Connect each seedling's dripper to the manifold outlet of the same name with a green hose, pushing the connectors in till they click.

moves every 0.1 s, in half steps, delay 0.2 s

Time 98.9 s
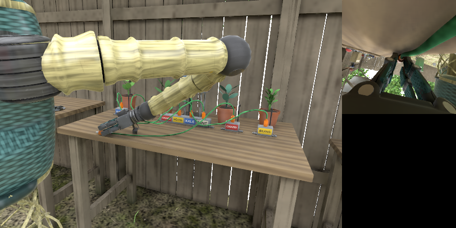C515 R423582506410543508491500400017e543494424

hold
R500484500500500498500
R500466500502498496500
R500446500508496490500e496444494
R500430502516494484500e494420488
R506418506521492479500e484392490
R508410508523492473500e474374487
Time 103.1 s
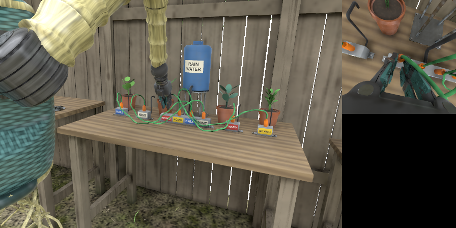C515 R495562564517587547593502463017e479422457

hold
R500508500
R502516498
R502520498502500498500
R500518500
R498514500
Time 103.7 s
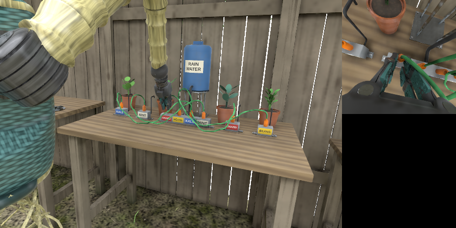C515 R495565564517586548593502463017e475423460

R500514500
R500516500
R500516500
R500520500498500500500
R500530500494500500500e528524505
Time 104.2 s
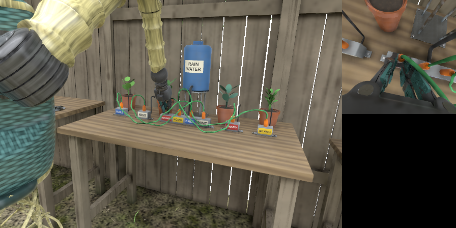C515 R495569564517586548593502463017e469424464

R500538500e540528503
R500540500494500502500e540530503
R498546500492500502500e544534505
R498550500490500504500e550536501
Re556536500
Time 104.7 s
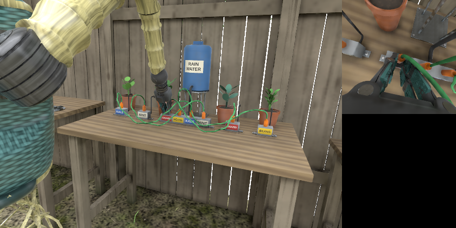C515 R495571565518586549593502463017e469426466

hold
R498526500494500502500
R498514498
R498504498498500502500
R498494496500500502500
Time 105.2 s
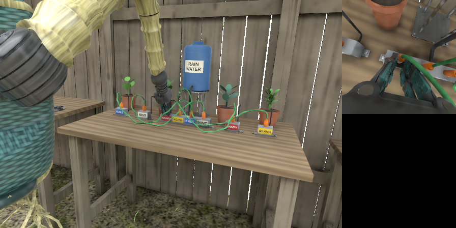C515 R495572565518586547593501463017e469426466

R498492498500500500500
hold
hold
R498492498502500500513
hold
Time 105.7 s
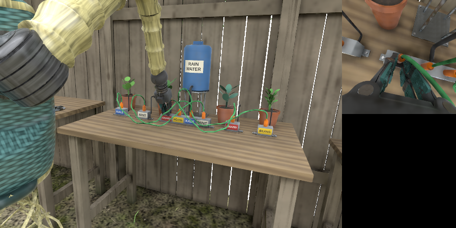C515 R495572564517586547593502463017e470426466

R498492498500500500500
hold
R502500498
R494484490
R489460480e503468470
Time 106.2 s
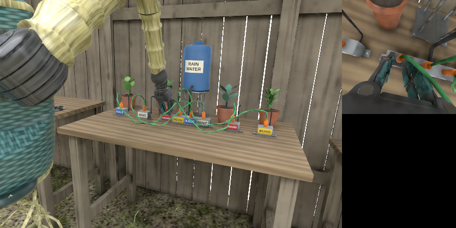C515 R495571564517586547593502463030e470425465

R485436466e512450448
R485420454e518436429
R484412447e520434419
R478414445500500500540e521438413
R476418439e517440410
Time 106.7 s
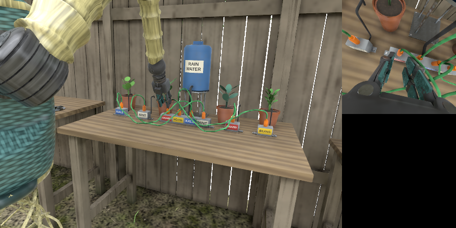C515 R492554554518586548593502463030e470411451

R478424437e513444412
R480438443e508454424
R481456451e506466440
R487472466e505478458
R491484478e507488472
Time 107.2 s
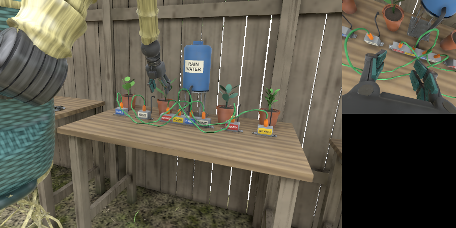C515 R486535539518586548593502463071e470396430

R494492488e506496484
Re504500494
hold
hold
hold
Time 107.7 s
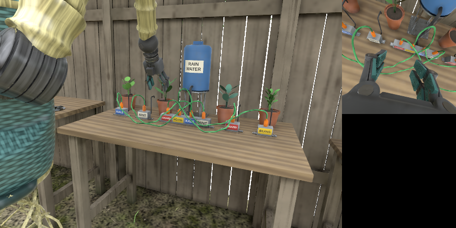C515 R485533536518586548593502463070e471395426

hold
hold
hold
hold
hold
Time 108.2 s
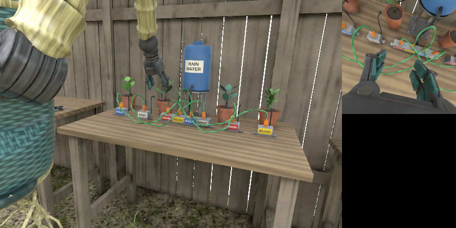C515 R485533536518586548593502463070e471395426

hold
hold
hold
hold
hold
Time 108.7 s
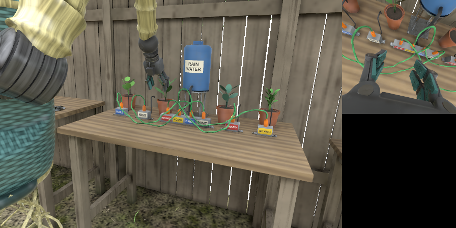C515 R485533536518586548593502463070e471395426

done
